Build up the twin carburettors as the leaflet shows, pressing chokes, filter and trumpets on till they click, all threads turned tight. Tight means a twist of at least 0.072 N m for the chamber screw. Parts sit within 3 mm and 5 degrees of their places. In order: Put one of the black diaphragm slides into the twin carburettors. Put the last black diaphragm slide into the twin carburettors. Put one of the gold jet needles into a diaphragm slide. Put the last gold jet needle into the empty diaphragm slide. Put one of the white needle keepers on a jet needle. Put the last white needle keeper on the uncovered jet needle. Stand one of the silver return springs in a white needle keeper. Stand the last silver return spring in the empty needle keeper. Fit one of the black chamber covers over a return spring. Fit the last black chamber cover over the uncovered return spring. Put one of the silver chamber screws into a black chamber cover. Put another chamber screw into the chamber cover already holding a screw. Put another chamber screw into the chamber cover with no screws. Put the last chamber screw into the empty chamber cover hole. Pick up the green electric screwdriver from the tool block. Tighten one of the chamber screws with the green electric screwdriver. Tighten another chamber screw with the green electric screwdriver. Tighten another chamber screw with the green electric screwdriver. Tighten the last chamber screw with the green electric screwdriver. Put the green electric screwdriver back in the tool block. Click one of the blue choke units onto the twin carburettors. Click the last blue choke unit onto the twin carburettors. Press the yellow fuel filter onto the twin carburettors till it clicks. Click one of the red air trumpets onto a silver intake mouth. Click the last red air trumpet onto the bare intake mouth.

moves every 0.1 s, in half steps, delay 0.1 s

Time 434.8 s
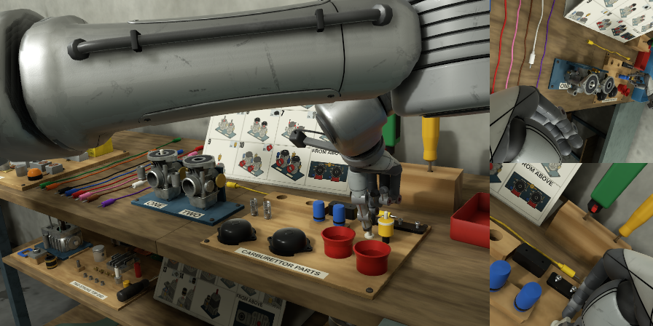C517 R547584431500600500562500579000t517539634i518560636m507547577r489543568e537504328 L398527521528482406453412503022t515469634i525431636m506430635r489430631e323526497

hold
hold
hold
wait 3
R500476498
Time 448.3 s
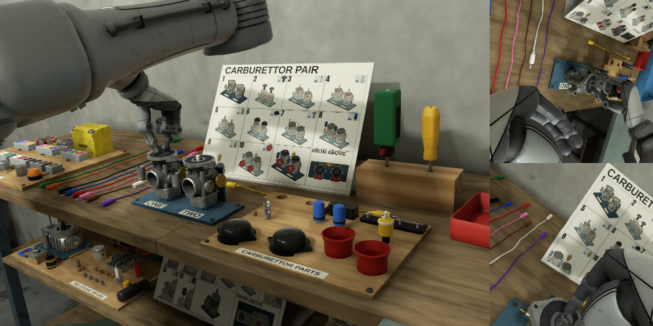C517 R451562495500600501562499579004t516536634i517566635m507548571r489544564e496496413 L397527521528482406453412503022t515469634i525431636m506430635r489430631e323526497

Rt499496500
Ri500502500
Ri500499500
Ri500499500
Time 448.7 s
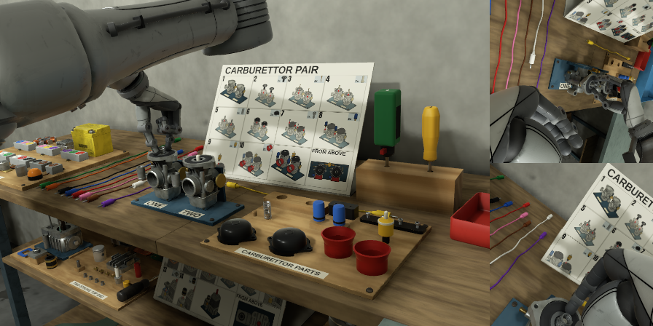C517 R451562495500600501562499579009t516533634i517569635m507548571r489544565e496496413 L397527521528482406453412503022t515469634i525431636m506430635r489430631e323526497

hold
hold
Rt500499499
hold
Rt500499500m500500502r500500501
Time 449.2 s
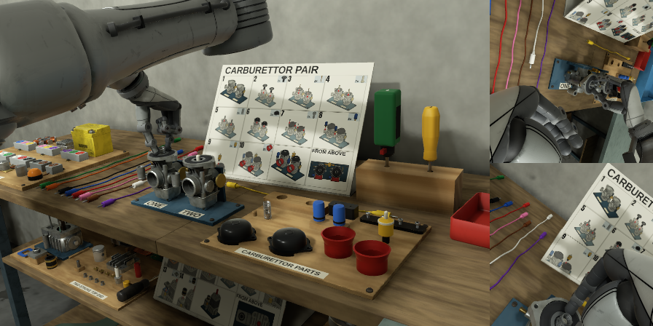C517 R451562495500600501562499579009t516532634i517568635m507547571r489544565e496496413 L397527521528482406453412503022t515469634i525431636m506430635r489430631e323526497

Ri500501500m500501504r500500504
Rt500500501m500501504r500499505
Rm500501504
Rr500500502
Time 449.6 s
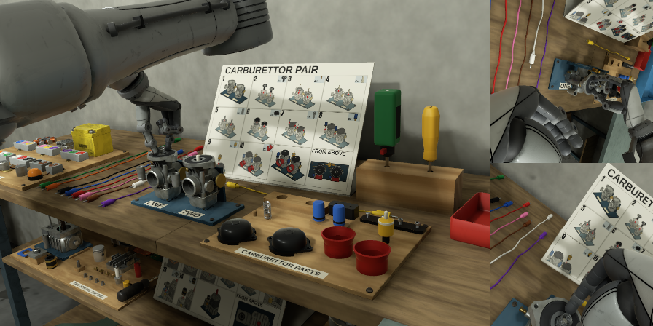C517 R450562495500600501562499579011t515532634i517569636m507548576r489543569e496496413 L397527521528482406453412503022t515469634i525431636m506430635r489430631e323526497

R503488495t500499500i500501500
R506470492m500499501
R524462482m500499501r500500501e522490482
R553470462m499500502
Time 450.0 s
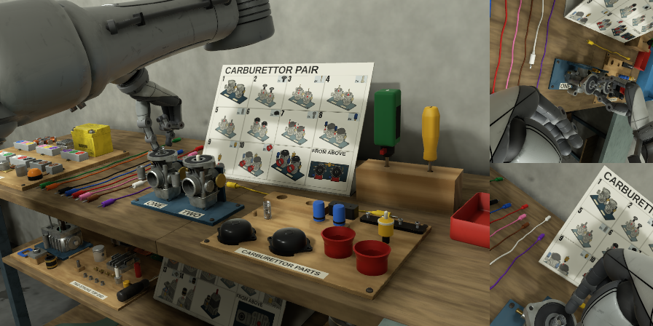C517 R451558494500600501562499579012t515531634i517570636m507548577r489544570e497494412 L397527521528482406453412503022t515469634i525431636m506430635r489430631e323526497

R575484446498500500500m499500502
R586494440
R586498440i499500500m500499501
R584498440
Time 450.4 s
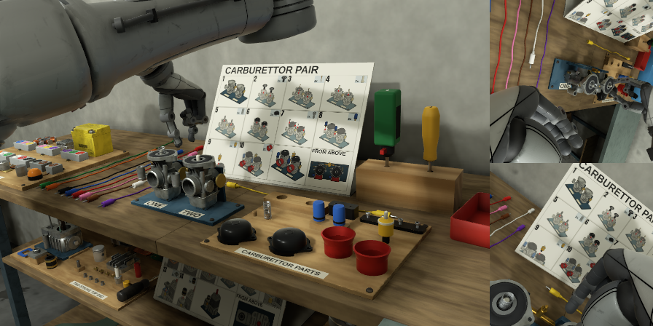C517 R470555482499600501562500579012t515531634i517570636m506547579r489543571e513492397 L398527521528482406453412503022t515469634i525431636m506430635r489430631e323526497

R582502441
R583506443
R583516443
R581528443
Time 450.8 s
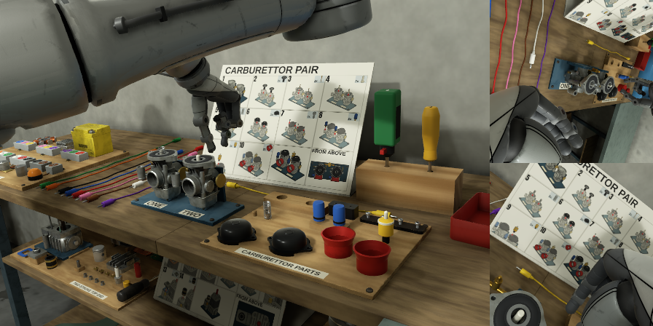C517 R487557470499600501562500579011t515531634i516570636m507547580r489543571e525492380 L397527521528482406453412503022t515469634i525431636m506430635r489430631e323526497

R575540446498500499500
R567548453
R554546462
R538536472
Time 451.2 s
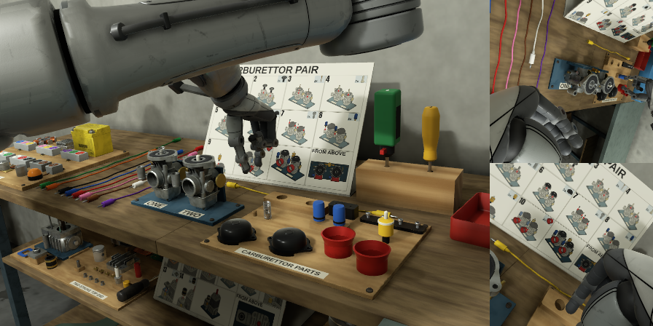C517 R502567460500600500561500579011t515531634i516570636m507547580r489543571e531497366 L397527521528482406453412503022t515469634i525431636m506430635r489430631e323526497

R524522480
hold
hold
R500498498
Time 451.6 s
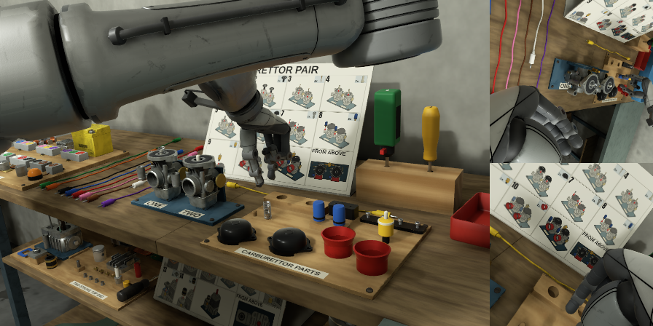C517 R505570457500600500561500579011t515531634i516570636m507547580r489543571e532498363 L397527521528482406453412503022t515469634i525431636m506430635r489430631e323526497

hold
R501508498
R501526498
R501542498
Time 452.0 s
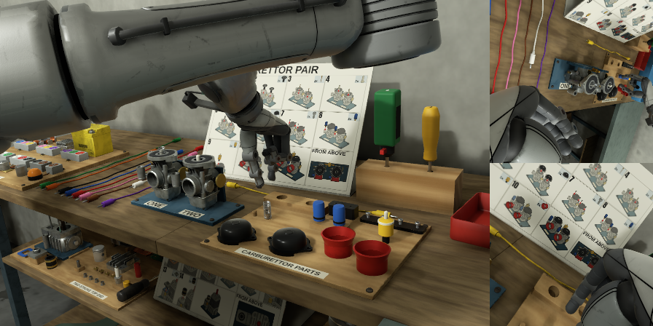C517 R505571457500600500562500579011t515531634i516570636m507547580r489543571e532499363 L397527521528482406453412503022t515469634i525431636m506430635r489430631e323526497

R500550498
R500546498
R499536496
R499522496
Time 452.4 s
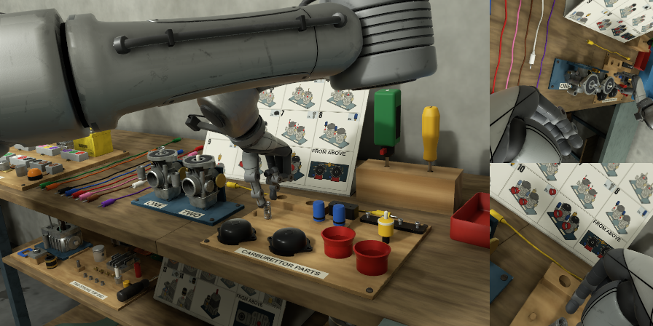C517 R505581457500600499561501579011t515531634i516570636m507547580r489543571e532504365 L397527521528482406453412503022t515469634i525431636m506430635r489430631e323526497

R501510498
hold
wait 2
Rt501504500i501496500
Rt501506500i501494500
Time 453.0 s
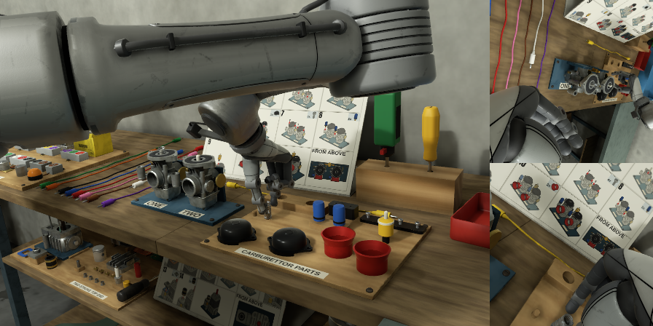C517 R505584457500600500561500579011t515531634i516570636m507547580r489543571e532506365 L397527521528482406453412503022t515469634i525431636m506430635r489430631e323526497

Rm500500501
Rt501505500i500494500
Rt501505500i500494500
Rt500504499i500496499m500500499
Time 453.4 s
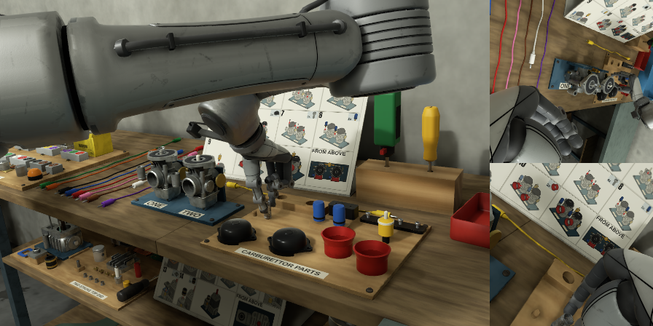C517 R505584457500600500562500579003t516536635i517564636m507547580r489543571e532506365 L397527521528482406453412503022t515469634i525431636m506430635r489430631e323526497

Rt500505498i501495498m500500497r500500497
Rt500505498m500500496
Rt500505498r500500497
Rt500505498m500500497r500500497
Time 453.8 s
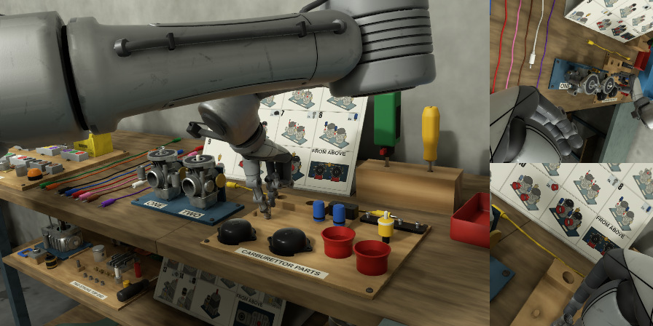C517 R505584457500600500562500579002t516536634i517563636m507547578r489544569e532506365 L397527521528482406453412503022t515469634i525431636m506430635r489430631e323526497

R499498496t500505498m500500497
Rt500505498m500500497r500501498
Rt500505499m500500497r500501498
R500492498t500505499
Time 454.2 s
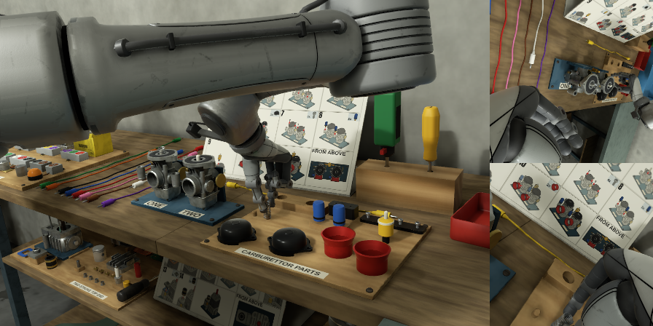C517 R505584457500600500562500579003t516537634i517563636m507547574r489544565e532506365 L397527521528482406453412503022t515469634i525431636m506430635r489430631e323526497

R500478498
R500458498
R498440499
R487430505
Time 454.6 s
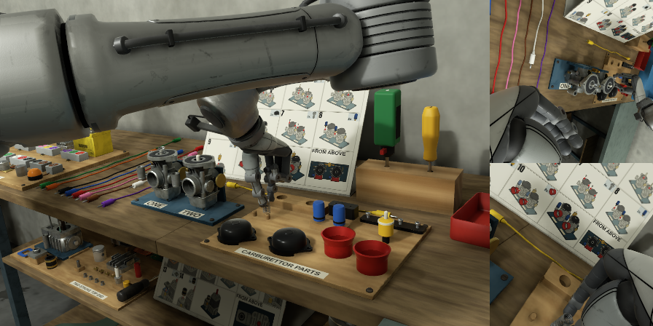C517 R505578458500600500562500579003t516536634i517563636m507547573r489545564e532502364 L397527521528482406453412503022t515469634i525431636m506430635r489430631e323526497

R469424516
R453424526
R444428532
R437438538500500502500
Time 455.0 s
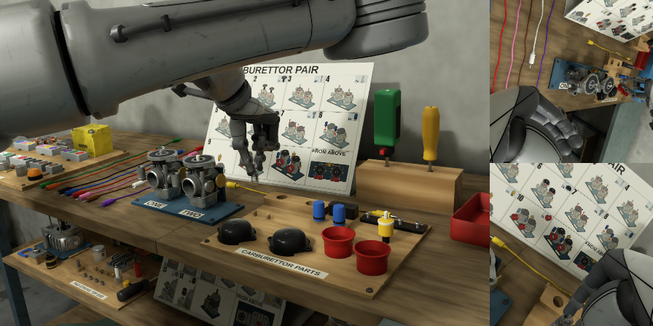C517 R499564461500600500562500579003t516536634i517563636m507547573r489545564e530496369 L397527521528482406453412503022t515469634i525431636m506430635r489430631e323526497

R430448542
R426464543
R422480544
R430494540
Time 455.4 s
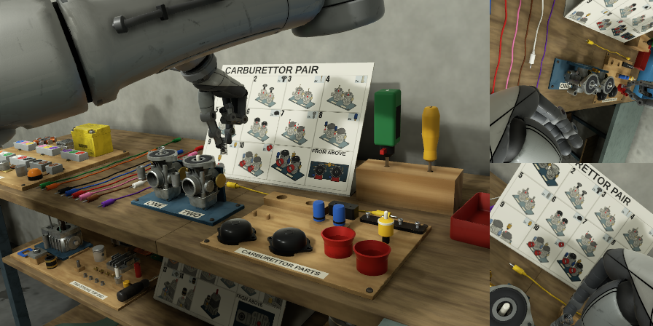C517 R482552472499600500562501579003t516536634i517563636m507547573r489545564e521490386 L397527521528482406453412503022t515469634i525431636m506430635r489430631e323526497

R448502529502500500500
R469504518
R487502505
hold
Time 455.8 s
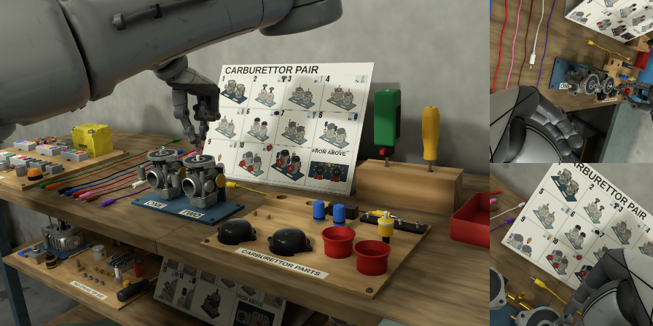C517 R472553478500600500562500579003t516536634i517563636m507547573r489545564e515490393 L397527521528482406453412503022t515469634i525431636m506430635r489430631e323526497

hold
hold
R501506496506500499500
R501514494507500496500
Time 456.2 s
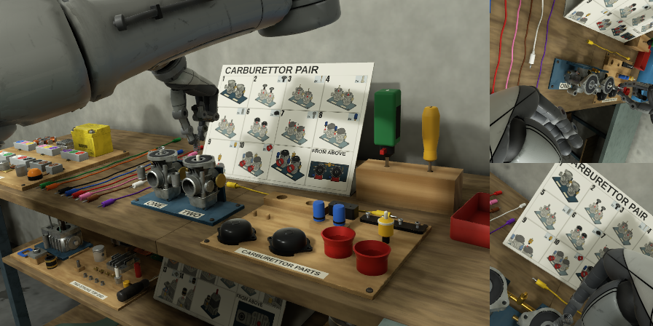C517 R472553478500600501562500579003t516536634i517563636m507547573r489545564e516491393 L397527521528482406453412503022t515469634i525431636m506430635r489430631e323526497

R501524494505500497500
R501532496
R500530498
R500522498
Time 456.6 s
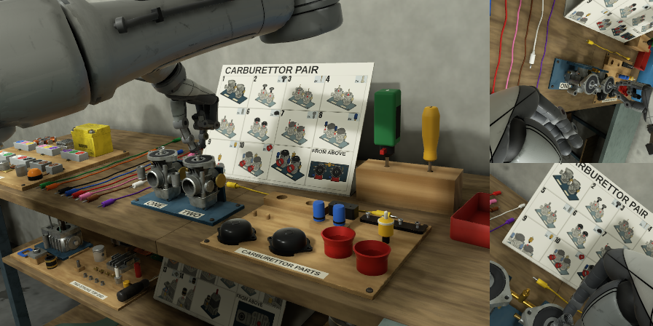C517 R472559478502600504562496579003t516536634i517563636m507547573r489545564e516494394 L397527521528482406453412503022t515469634i525431636m506430635r489430631e323526497

hold
hold
hold
hold
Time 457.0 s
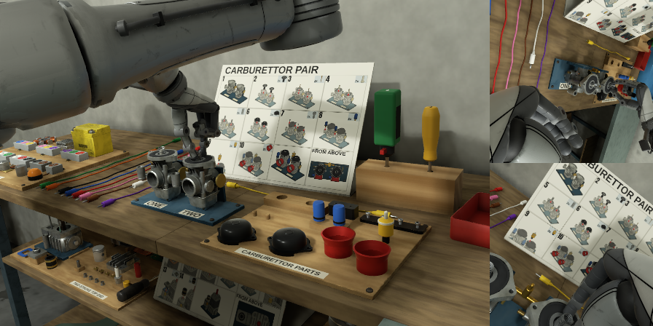C517 R472561478502600504562496579003t516536634i517563636m507547573r489545564e516495394 L397527521528482406453412503022t515469634i525431636m506430635r489430631e323526497

R501500498t500504499m500500499
R501502498t500501500i500499500
Rt500499500i500501500m500500501
Rm500500501
Rt500499500i500501500
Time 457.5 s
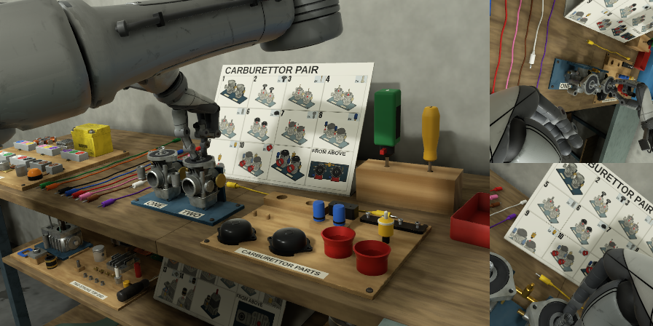C517 R473562478501600504562496579004t516536634i517564636m507547573r489545564e516495394 L397527521528482406453412503022t515469634i525431636m506430635r489430631e323526497

Rt500499500i500501500
Rt499497500i499503500
Rt499495500i499504500
Rt499495500
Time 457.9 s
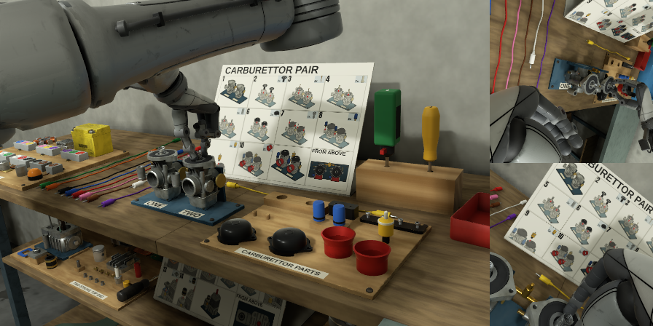C517 R473562478501600504562496579007t516534634i517566636m507547573r489545564e516495394 L397527521528482406453412503022t515469634i525431636m506430635r489430631e323526497

hold
hold
hold
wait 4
R499484496
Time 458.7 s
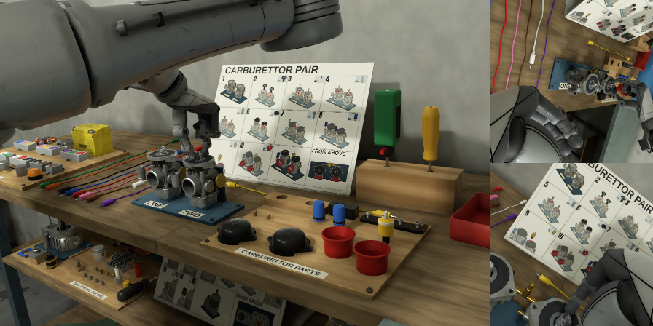C517 R472562478501600504562496579011t515530634i516569636m507547573r489545564e516495394 L397527521528482406453412503022t515469634i525431636m506430635r489430631e323526497

R499468496
R500462498t500501500m500500502r500499503
R500466498t500502500r500499505
R501478498m500500502r500499505
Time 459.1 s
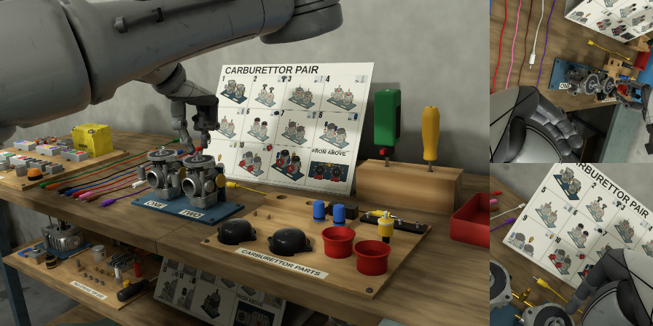C517 R472557478501600504562496579012t515530634i516569636m507547573r489544565e516492393 L397527521528482406453412503022t515469634i525431636m506430635r489430631e323526497

Rm500500502r500500504
Rm500500502
Rm500500502
Rm500499503r500500501
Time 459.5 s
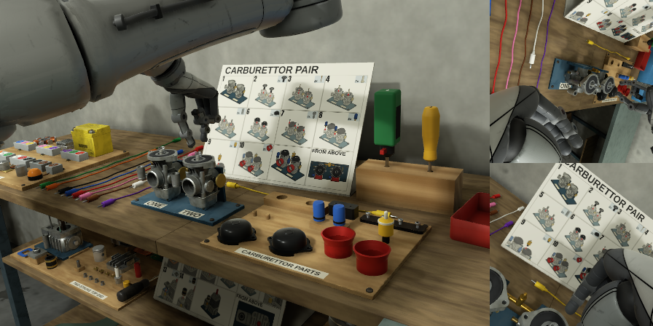C517 R472554478502600504562496579010t515532634i516569636m507547576r489544571e516491393 L397527521528482406453412503022t515469634i525431636m506430635r489430631e323526497

Rt499496501i500506501m499499507
Rt497483502i501520502m498505526
Rt495469501i504532501m497529548
Rt494465498i506532498m500554548
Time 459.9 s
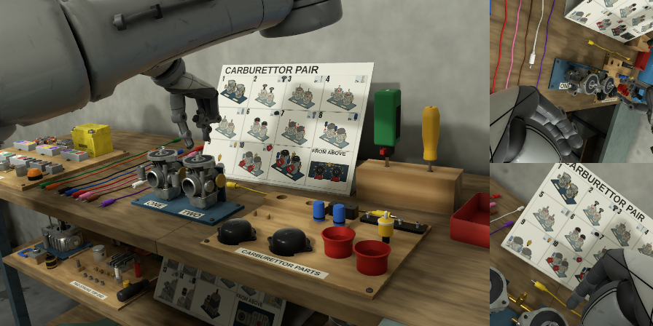C517 R472554478502600504562496579038t513516636i518589638m505552606r489543571e516491393 L397527521528482406453412503022t515469634i525431636m506430635r489430631e323526497

Rt496474497i504522497m501555530
Ri506512497m502540508
Rm501519501
hold
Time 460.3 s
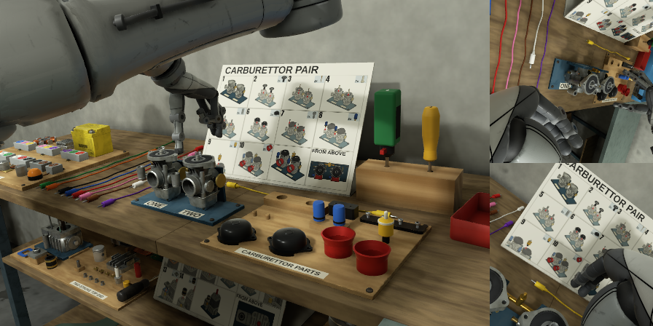C517 R472554478502600504562496579103t509490633i524611635m507608635r489543571e516491393 L397527521528482406453412503022t515469634i525431636m506430635r489430631e323526497

R501498494t500503500i501497500m500496500
R507498480t501507501i500493501m500491500
R517498461t501509501i500490501m500488500
R528498439498500500500t502510500i500489500m500489500
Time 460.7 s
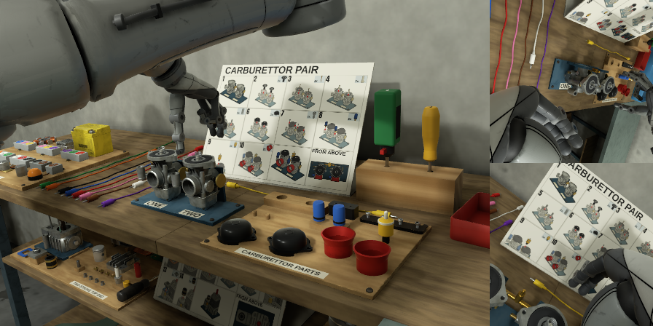C517 R474554474502600504562496579091t510497634i526605635m507604635r489543571e518490390 L397527521528482406453412503022t515469634i525431636m506430635r489430631e323526497

R538498421t502510500i500489500m500490500
R542498411t501509500i500496500m500495500
R542500409497502503500t501503500i500496500m500497500
R542508411i500499500
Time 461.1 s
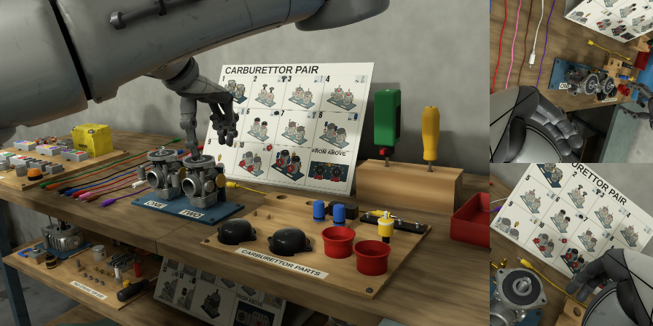C517 R482554457501600503562497578072t511507634i526596635m506595635r489543571e527489374 L397527521528482406453412503022t515469634i525431636m506430635r489430631e323526497

R539522416496502501500t500510500i499493500m500494499r500500499
R531546433t500501500i500499500m500499500r499500500
R523562453496500501500t500505500i500497500m500497500r499500500
R512558474496500501500t499497500i500502500m500502501r500500501
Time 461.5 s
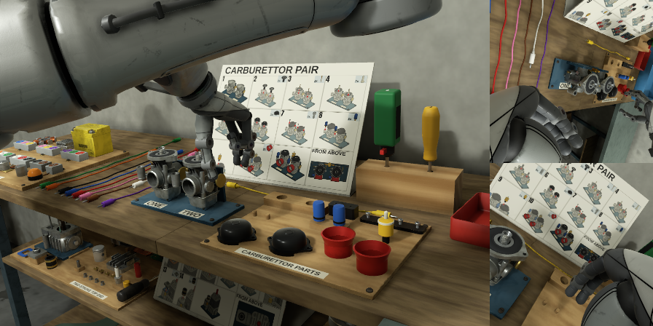C517 R489563442500600501562499578065t512511634i526592635m506592635r489543571e533493361 L397527521528482406453412503022t515469634i525431636m506430635r489430631e323526497

R505542488m500502500
R499522496
R499506496
hold
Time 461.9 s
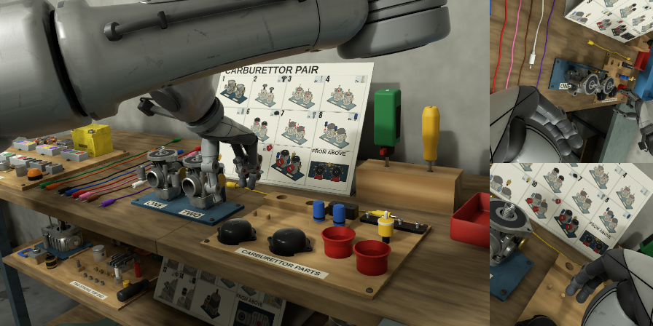C517 R489569441500600500563500578068t512509634i525593635m506593635r489543572e533496360 L397527521528482406453412503022t515469634i525431636m506430635r489430631e323526497

hold
R501522498
R502548500
R502564500
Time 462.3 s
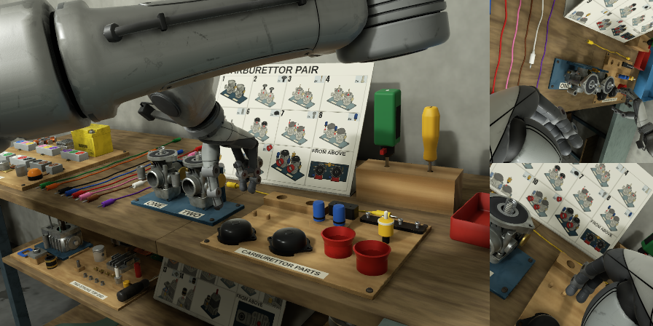C517 R490574441500600500562500578068t512509634i525593635m506594635r489543572e533499361 L397527521528482406453412503022t515469634i525431636m506430635r489430631e323526497

R501564498500502500500
R501552496
R501538496500500500500
R500520498
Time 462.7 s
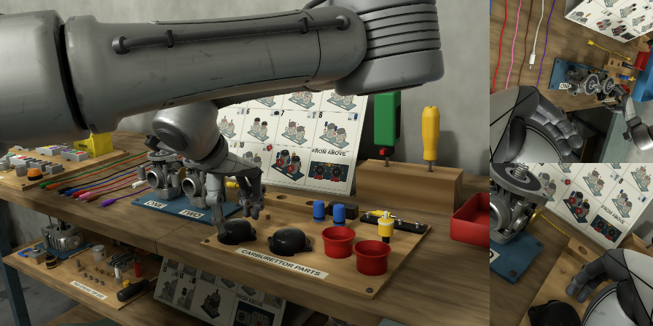C517 R490586441500600500563500578068t512509634i525593635m506594635r489543572e533507363 L397527521528482406453412503022t515469634i525431636m506430635r489430631e323526497

hold
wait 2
Rt500502500i500497500m500497500
Rt501504500i500495500m500495500
hold
